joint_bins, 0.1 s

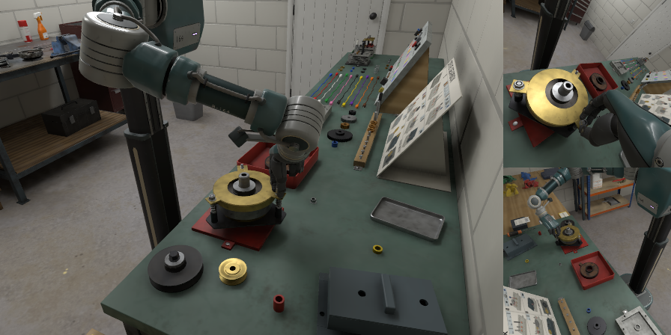R joints 81 54 -102 71 128 -80 -110, 507 -274 121, -1 0 -100, -47 88 0, 6, tips 15 36 124, 24 57 125, 6 56 125, -9 40 58, -21 40 52. Torso joints 827. Base. Camera 713 -848 534, -37 78 -51, 91 42 -2

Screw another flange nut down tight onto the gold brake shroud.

132 141 122 146 126 160 165 0 128 129 128 128 128 128 128 128 128 127 128 128 128 129 127 128 128 128 128
